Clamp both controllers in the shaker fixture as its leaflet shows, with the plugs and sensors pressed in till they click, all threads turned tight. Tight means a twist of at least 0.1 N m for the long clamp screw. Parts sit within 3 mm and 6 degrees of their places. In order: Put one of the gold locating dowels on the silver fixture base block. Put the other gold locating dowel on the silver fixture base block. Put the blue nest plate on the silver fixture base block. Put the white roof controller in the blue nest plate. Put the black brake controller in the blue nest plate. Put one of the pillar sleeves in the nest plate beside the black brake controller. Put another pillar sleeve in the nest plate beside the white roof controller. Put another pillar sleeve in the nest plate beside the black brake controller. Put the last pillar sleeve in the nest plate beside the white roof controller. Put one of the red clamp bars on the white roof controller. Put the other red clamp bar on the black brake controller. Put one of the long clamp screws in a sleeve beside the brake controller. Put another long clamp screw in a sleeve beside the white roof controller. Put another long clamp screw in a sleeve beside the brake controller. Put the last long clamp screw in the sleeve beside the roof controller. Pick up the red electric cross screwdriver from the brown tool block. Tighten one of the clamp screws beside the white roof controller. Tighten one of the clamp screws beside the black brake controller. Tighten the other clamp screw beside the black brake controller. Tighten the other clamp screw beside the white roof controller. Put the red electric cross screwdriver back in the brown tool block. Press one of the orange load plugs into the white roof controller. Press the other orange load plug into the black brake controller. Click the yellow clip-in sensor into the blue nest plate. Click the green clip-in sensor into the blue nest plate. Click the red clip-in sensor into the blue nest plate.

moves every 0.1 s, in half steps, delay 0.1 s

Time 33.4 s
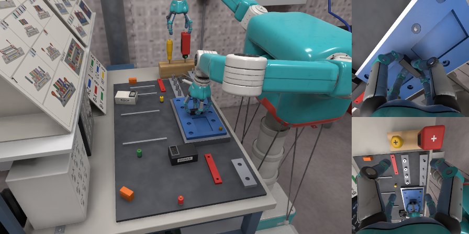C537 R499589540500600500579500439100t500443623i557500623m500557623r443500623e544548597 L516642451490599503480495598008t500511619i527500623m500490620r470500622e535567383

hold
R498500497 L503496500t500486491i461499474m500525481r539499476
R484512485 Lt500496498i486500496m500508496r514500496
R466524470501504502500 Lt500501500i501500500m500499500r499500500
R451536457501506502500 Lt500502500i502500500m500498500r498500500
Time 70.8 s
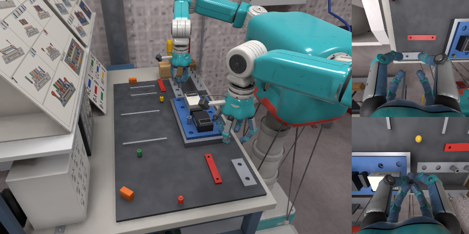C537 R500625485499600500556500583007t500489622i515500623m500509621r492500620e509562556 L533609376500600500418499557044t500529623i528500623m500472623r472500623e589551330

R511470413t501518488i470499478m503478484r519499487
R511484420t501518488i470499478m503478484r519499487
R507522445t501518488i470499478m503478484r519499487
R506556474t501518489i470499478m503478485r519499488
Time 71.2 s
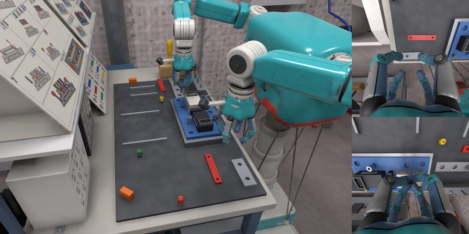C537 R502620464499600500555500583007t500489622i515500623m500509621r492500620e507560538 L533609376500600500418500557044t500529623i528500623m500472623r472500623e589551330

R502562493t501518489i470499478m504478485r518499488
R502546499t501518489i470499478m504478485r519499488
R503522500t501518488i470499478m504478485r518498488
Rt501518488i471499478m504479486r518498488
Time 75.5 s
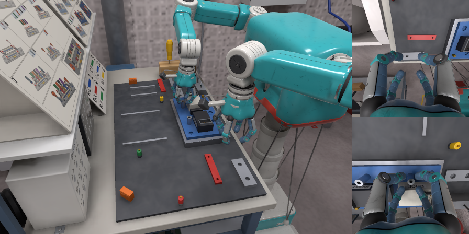C537 R502633462490600502556504583035t500479623i522500623m500527623r473500624e506565532 L533609376500600500418500557044t500529623i528500623m500472623r472500623e589552330

R491474573500464497500m500495500r506500499
R488492595501454494500m500494500r507500499
R490502601501450494500r506500499
R490508601502450496500
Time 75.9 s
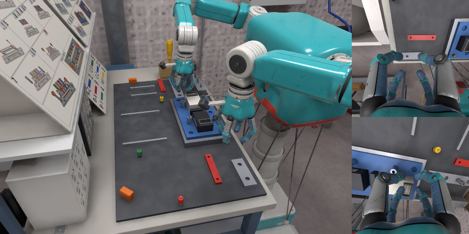C537 R500627476492600500534502594032t500479623i521500623m500524624r475500624e507562547 L533609376500600500418500557044t500529623i528500623m500472623r472500623e589552330

R488508603502448496500
R488508603501448494500e536502590
R488508603501448494500
R490508599502450496500
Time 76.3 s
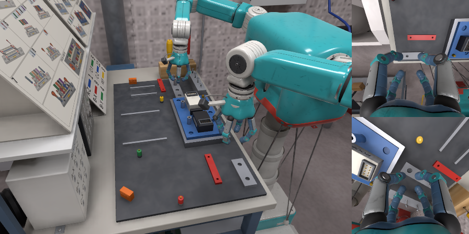C537 R498629496495600499500501600030t500479623i521500623m500522624r478500623e514563570 L533609376500600500418500557044t500529623i528500623m500472623r472500623e589552330

R491508593502452496500
R493504575502462496500
R495502554503472498500
R497500527502484499500
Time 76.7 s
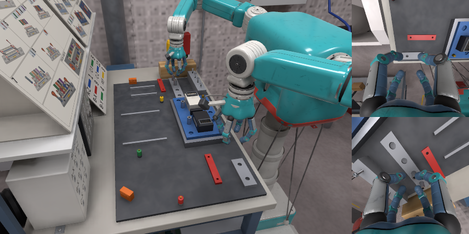C537 R495632518499600499462501593030t500479623i521500623m500522624r478500623e523564585 L533609376500600500418500557044t500529623i528500623m500472623r472500623e589551330

hold
R500498500
hold
R501500502
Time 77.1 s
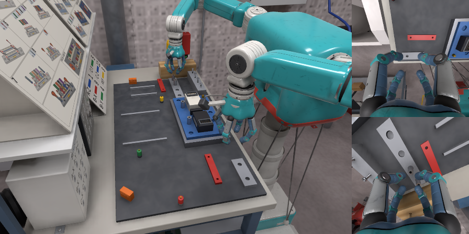C537 R495632522500600499456500590030t500479623i521500623m500522624r478500623e525564587 L533609376500600500418500557044t500529623i528500623m500472623r472500623e589551330

R501516502
R501532502
R502538499
R502538499
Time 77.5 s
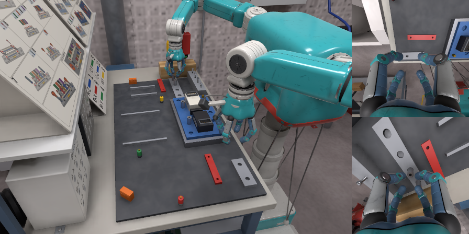C537 R495636522500600500456500590030t500479623i521500623m500522624r478500623e524566587 L533609376500600500418499557044t500529623i528500623m500472623r472500623e589551330

R503534500
R501526502
R500514500e495500494
Re498498497
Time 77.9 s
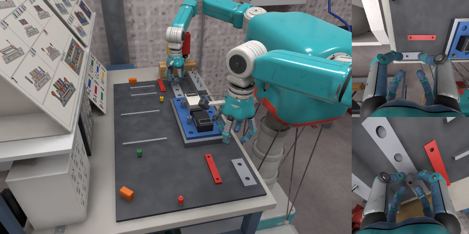C537 R495645522500600500456500590030t500479623i521500623m500522624r478500623e523570586 L533609376500600500418500557044t500529623i528500623m500472623r472500623e589551330

hold
hold
Rt500503501i497500501m500495500r504500500
Rt500510501i490500501m500494500r505500500
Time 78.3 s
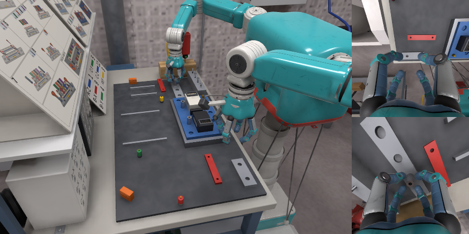C537 R495645522500600499456500590030t500479623i521500623m500522624r478500623e523570586 L533609376500600500418500557044t500529623i528500623m500472623r472500623e589552330

Rt500506500i495500500m500494499r505500500
Rt500506499i494500499m500494499r505500499
Ri496500499m500494499r505500499
Rt500501500i499500500m500499500r502500500
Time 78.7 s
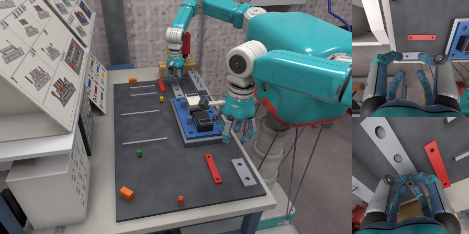C537 R495645522500600499456500590016t500486623i515500623m500515623r484500623e523570586 L533609376500600500418500557044t500529623i528500623m500472623r472500623e589552330

Rt500510495i486500493m500487493r513500493
Rt500520487i472500480m500473480r527500481
R503494500t500526480i465500469m500465470r534500471
R503472500t500523483i468500473m500468474r531500475
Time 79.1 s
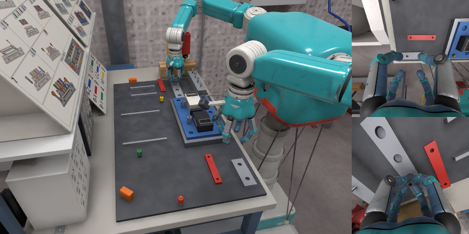C537 R495645522500600499456500590009t500490622i511500622m500512621r488500621e523570586 L533609376500600500418500557044t500529623i528500623m500472623r472500623e589552330

R500446500t500523483i468500473
R503424498t500524482i467500471m500467472r532500473
R507410490500496500500
R515426469500478500500
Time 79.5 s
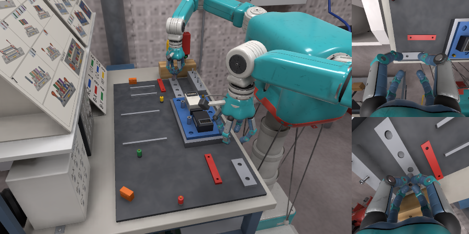C537 R495632521499600499456500590008t500490621i510500621m500512621r489500621e525565587 L533609376500600500418500557044t500529623i528500623m500472623r472500623e589552330

R524448448500460500500e480476465
R531472428502446499500
R537490416502436499500
R541498411500434500500
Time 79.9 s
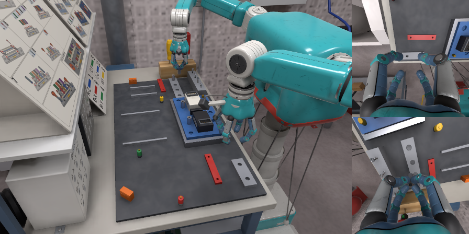C537 R499623511500600500433500575008t500490621i510500621m500512621r489500621e521560580 L533609376500600500418500557044t500529623i528500623m500472623r472500623e589551330

R542496412498434501500
R542496412500436500500
R541496413500436500500e468500412
R540496412497434500500e475498414
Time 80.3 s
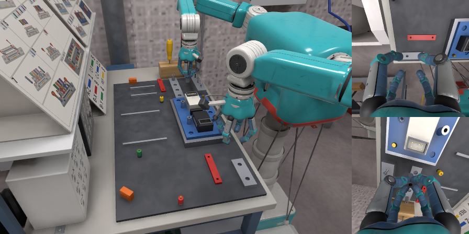C537 R510623489500600500404500527008t500490621i510500621m500511621r489500621e511562564 L533609376500600500418500557044t500529623i528500623m500472623r472500623e589551330

R541498411499436498500
R542496412500436500500
R541496413498436501500
R540496412498436501500
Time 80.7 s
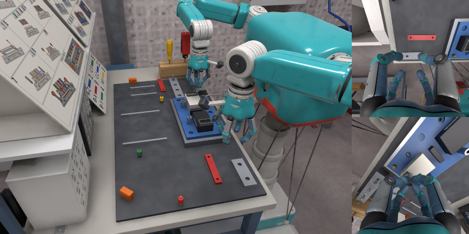C537 R519622469500600500403500477008t500490621i510500621m500511621r489500621e506562543 L533609376500600500418500557044t500529623i528500623m500472623r472500623e589551330

R541498411500434500500
R541498413500434500500
R539500414498436501500
R533516429498448501500
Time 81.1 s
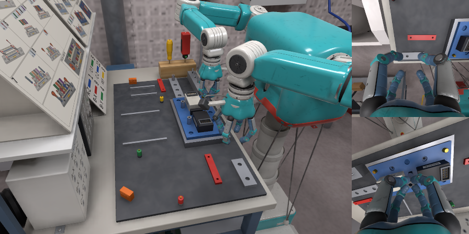C537 R527622449500600500426500433008t500490621i510500621m500511621r489500621e507564522 L533609376500600500418500557044t500529623i528500623m500472623r472500623e589551330

R525534450500462500500
R514544475500480500500
R505542494
R501524502
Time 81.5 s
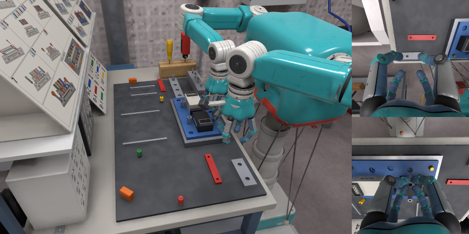C537 R532631440500600500444500417008t500490621i510500621m500511621r489500621e510569509 L533609376500600500418500557044t500529623i528500623m500472623r472500623e589551330

R503506500
hold
hold
R501498502
R504500502498500507500
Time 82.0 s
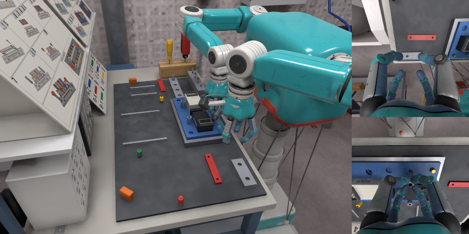C537 R532633440500600500444500417008t500490621i510500621m500511621r489500621e510571509 L533609376500600500418500557044t500529623i528500623m500472623r472500623e589552330

R506502501497500512500
R507504502498500514500
R507506502498500514500
R507504502496500515500
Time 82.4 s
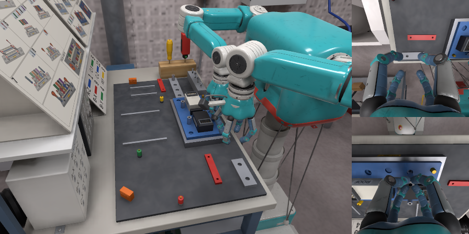C537 R532634440492600498444494417008t500490621i510500621m500511621r489500621e510570508 L533609376500600500418500557044t500529623i528500623m500472623r472500623e589552330

R507504502496500515500
R507504502497500512500
R504504502499500508500
R503504500
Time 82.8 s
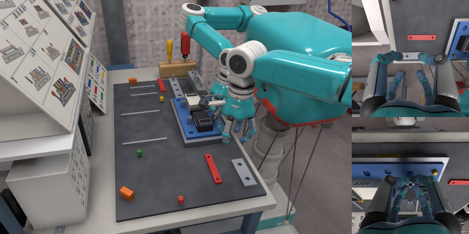C537 R533635441482598496445486417008t500490621i510500621m500511621r489500621e511568507 L533609376500600500418500557044t500529623i528500623m500472623r472500623e589552330

R502506499t500524481m500468473r531501474
R506504501
R510500503499500498500
R504498502502500489500t500525481i466501470m500467472r532501473
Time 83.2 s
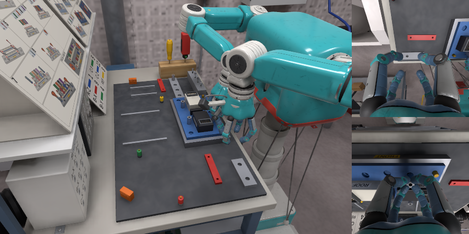C537 R533637441480598496446486417008t500490621i510500621m500512621r489500621e511569506 L533609376500600500418500557044t500529623i528500623m500472623r472500623e589552330

R494498499503500480500t500525480i466501469m500466471r533501472
R492500499503500478500
R492500499505500479500
R493500498504500485500
